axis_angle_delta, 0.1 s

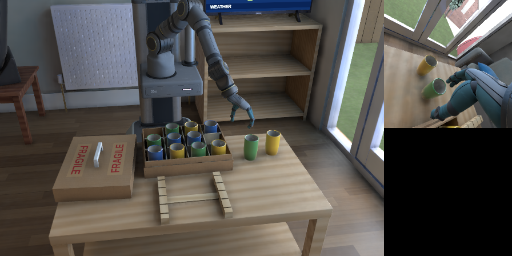R 539 275 598, -1 0 -100, 70 72 -1, 65, tips 13 0 105, 18 78 105, 3 78 106. Base. Camera 1703 -87 1256, -86 13 -49, 14 99 0

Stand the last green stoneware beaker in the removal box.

position: 3.2 3.4 -2.2; rotation: 0.64 -0.75 -0.16 0.4; gripper: 6.5; thumb: 0.0 0.0 0.0; index: 0.0 0.0 0.0; middle: 0.0 0.1 0.0
base: 0.0 0.0 0.0
